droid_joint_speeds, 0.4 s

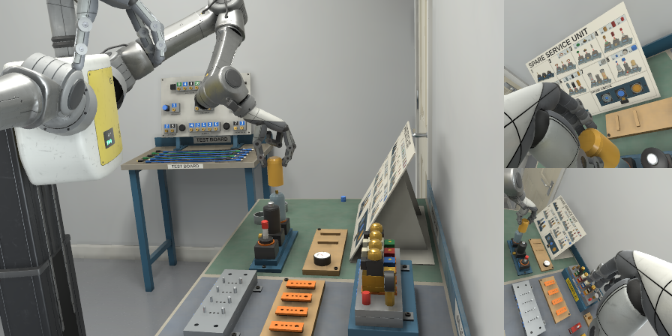R joints 156 134 -97 120 -65 107 -172, 265 -423 522, 0 0 -100, 94 34 0, 104, tips 9 -10 133, 25 112 135, 7 113 135, -11 113 131. L joints 112 43 -116 138 51 -72 136, 522 42 225, 0 0 -100, -99 -13 0, 33, tips 14 -25 134, 25 -74 136, 7 -74 135, -11 -47 60. Torso joints 810. Base. Camera 464 -1282 535, 0 97 -24, 100 -2 -8

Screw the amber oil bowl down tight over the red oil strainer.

[0.00, -0.01, 0.00, 0.00, 0.00, 0.00, 0.01, 0.00, 0.000, 0.000, 0.000, 0.000, 0.000, 0.000, 0.000, 0.000, 0.000, 0.000, 0.000, 0.000, 0.07, -0.78, 0.35, -0.40, 0.77, -0.39, 0.69, 0.82, 0.000, 0.000, 0.000, 0.000, 0.000, 0.000, 0.000, 0.000, 0.000, 0.000, 0.000, 0.000, 0.000, 0.000, 0.000, 0.000]
